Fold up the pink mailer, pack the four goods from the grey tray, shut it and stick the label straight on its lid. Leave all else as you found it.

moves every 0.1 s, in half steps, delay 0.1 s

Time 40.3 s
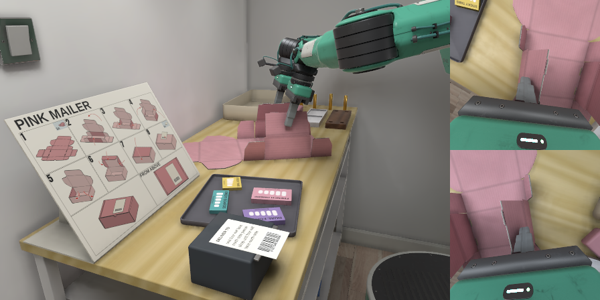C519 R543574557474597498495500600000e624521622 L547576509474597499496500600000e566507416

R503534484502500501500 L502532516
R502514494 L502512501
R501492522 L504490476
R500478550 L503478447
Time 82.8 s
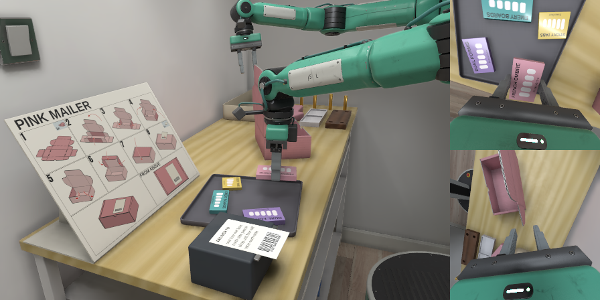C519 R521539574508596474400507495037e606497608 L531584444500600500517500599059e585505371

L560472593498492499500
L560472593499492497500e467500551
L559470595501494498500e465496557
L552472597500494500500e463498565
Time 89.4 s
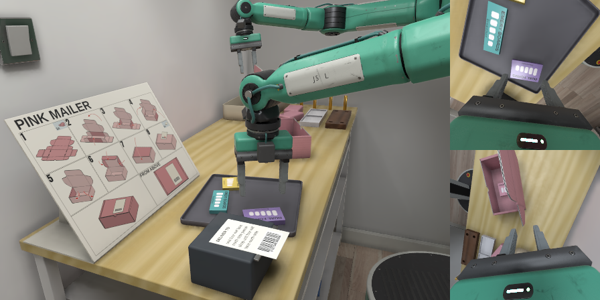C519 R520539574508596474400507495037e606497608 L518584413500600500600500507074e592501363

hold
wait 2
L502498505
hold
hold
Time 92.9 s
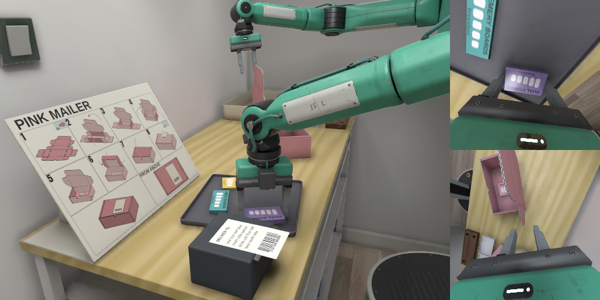C519 R520539574508596474400507495037e606497608 L519597414500600500600500508084e591506365

L527430549500482500500
L540446574500472500500
L549466589500464500500e480492520
L554478597500462500500e475496526
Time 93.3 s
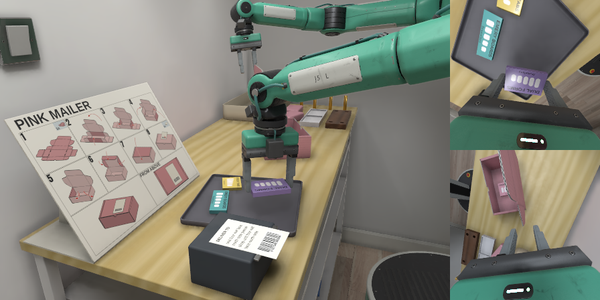C519 R521539574508596474400507495037e606497608 L524584423500600500598500520083e592501363

L552480601501462498500e470500535
L553480599501460498500e467506540
L553478599501460498500e466504544
L553480599500460500500
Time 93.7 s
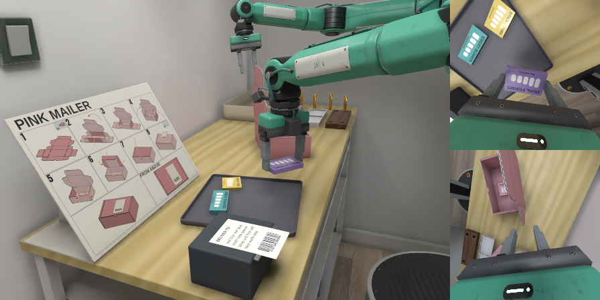C519 R520539574508596474400507495037e606497608 L534580444500600500588500547083e586501369

L553480599500460500500
L553480599501462498500
L550480600501462498500e461504564
L541482601500460500500
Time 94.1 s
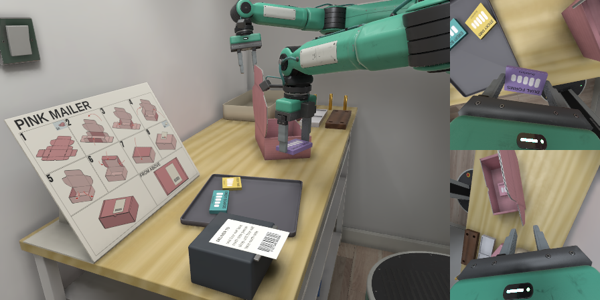C519 R521539574508596474400507495037e606497608 L545576465500600500571500570083e579502380

L530484602500460500500
L517490606501462498500
L504494606501462498500
L492496608502460501500e471508603
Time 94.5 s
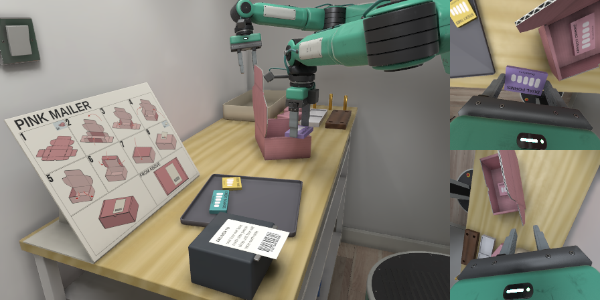C519 R521539574508596474400507495037e606497608 L551573487500600500548500588083e571504397

L485498609502460501500
L483498610502462501500
L483500610500462500500
L484508602500462500500
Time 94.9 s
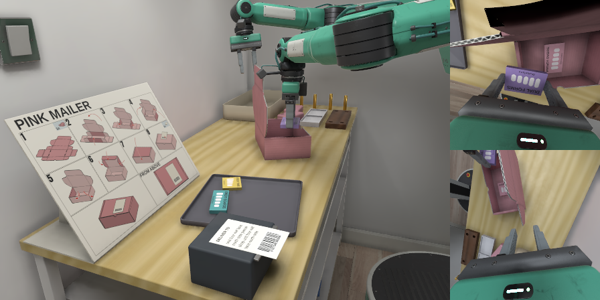C519 R521539574508596474400507495037e606497608 L548573511501600500521500598083e566506419

L485520589501464503500e503516599
L489552561501476503500e509528569
L494582534502490501500e513542549
L497586512502498501500
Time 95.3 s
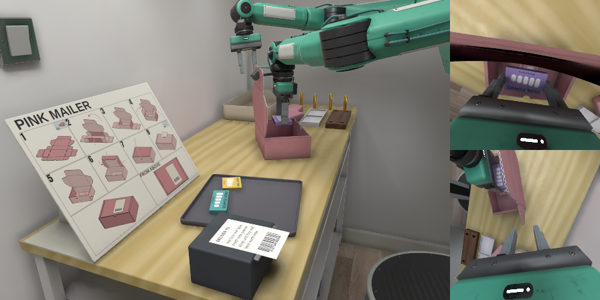C519 R521539575508596474400507495037e606497608 L545578530500600499496501600083e566510440

L497570501
L499550497
L502534496
L502514496
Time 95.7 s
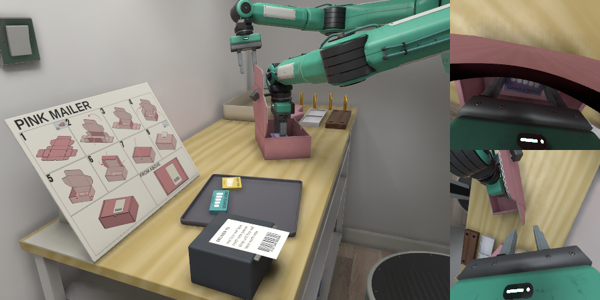C519 R521539574508596474400507495037e607497608 L545594532501600500495500600083e568518444

L502504496
hold
hold
L501498498
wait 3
L503498499500500500516
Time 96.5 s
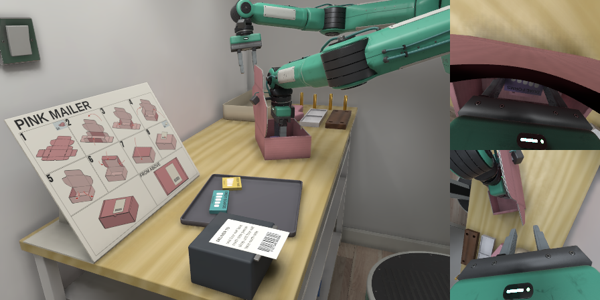C519 R521539575508596474400507495037e606497608 L545596532500600500496500600083e569519444

hold
hold
hold
L502490496
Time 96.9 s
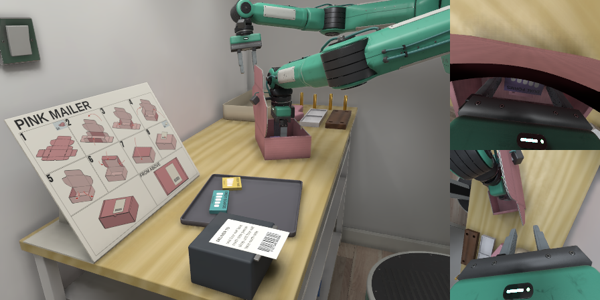C519 R521539574508596474400507495037e606497608 L545596532500600500496500600099e569519444

L502468496
L505440498500506500500
L514416497500520500500
L522408490500532500500e486452481
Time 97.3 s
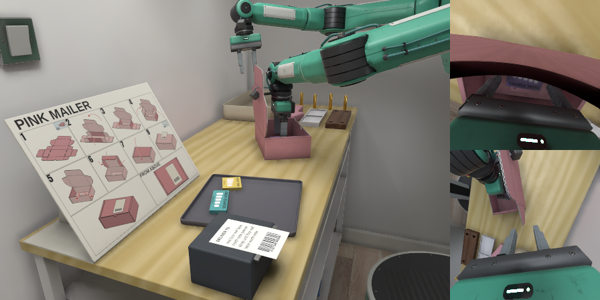C519 R521539575508596474400507495037e607497608 L545590532500600500497500600099e568517443

L524420471500536500500e486454466
L519442447500536500500
L515470419500536500500
L514488402500536500500
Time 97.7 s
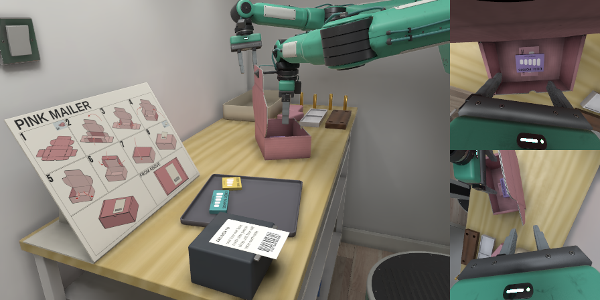C519 R521539575508596474400507495037e607497608 L549574526500600500522500598099e565507434

L514498393498536499500
L512498392498538499500e513488401
L511500394500538500500e518488403
L506500396500536500500e523490407
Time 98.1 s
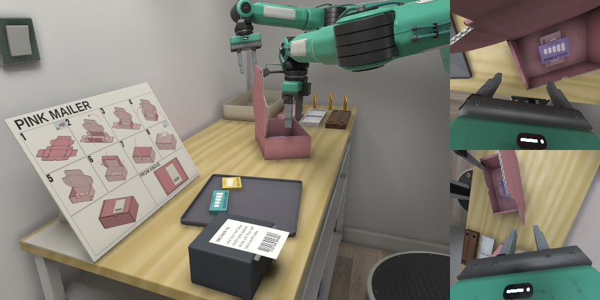C519 R521539574508596474400507495037e606497608 L551572504500600500548500588099e567505413

L493504401498536499500e525494417
L473506407498536499500e524492430
L453510418498536499500e521494446
L435510424500536500500e518494458
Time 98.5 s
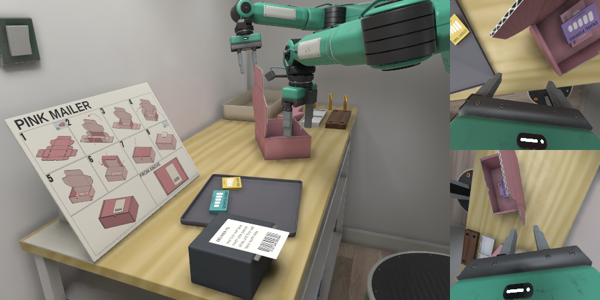C519 R521539574508596474400507495037e606497608 L549573483500600500570500572099e572503394

L426512429500536500500e513494471
L423512432499536502500
L420512433499538502500
L420512433499538502500
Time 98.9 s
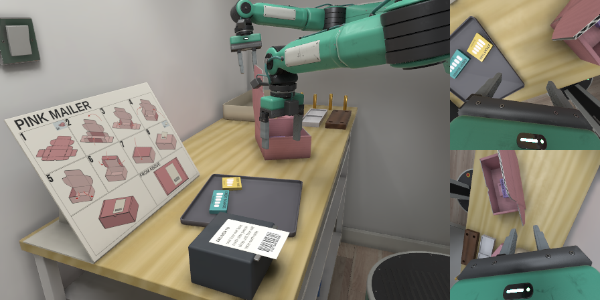C519 R521539574508596474400507495037e606497608 L534576468500600500586500551099e576502386

L421512431499536502500
L421512431499536502500
L421514431499536502500e496500509
L422514433499538502500
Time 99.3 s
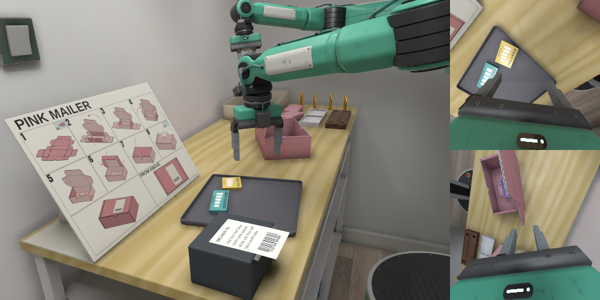C519 R521539574508596474400507495037e606497608 L516579453500600500597500526099e577503384

L421512435499538502500
L430510441499534502500
L448508454499524502500
L469504471499516502500
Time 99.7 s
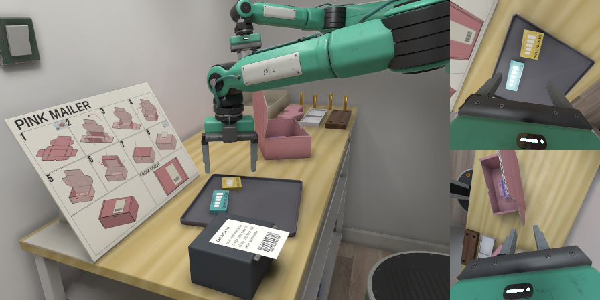C519 R520539574508596474400507495037e607497608 L500583438501600500600499499099e575504387

L488500488
hold
L502496501
hold
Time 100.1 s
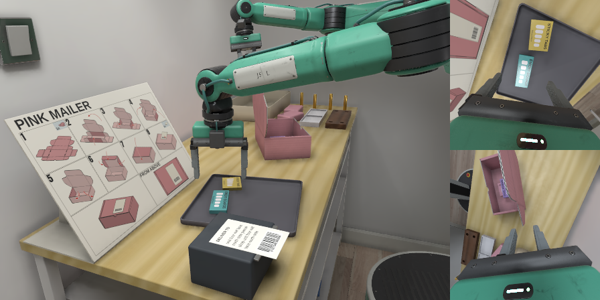C519 R521539574508596474400507495037e607497608 L496584434500600500600500492099e575505389

L502502501500500500460
L500518500500500500460
L499534497500498500469
L498544495
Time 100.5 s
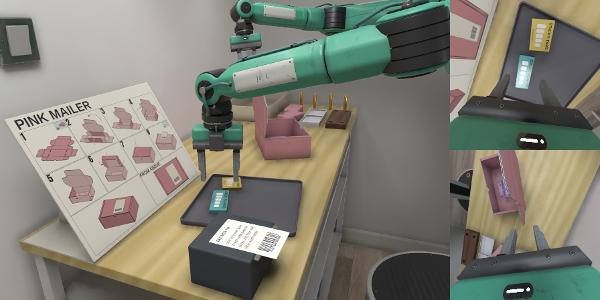C519 R521539574508596474400507495037e607497608 L495587434500600500600500492056e574506389

L500544496
L501538498e495516522
L503532499
L502524501
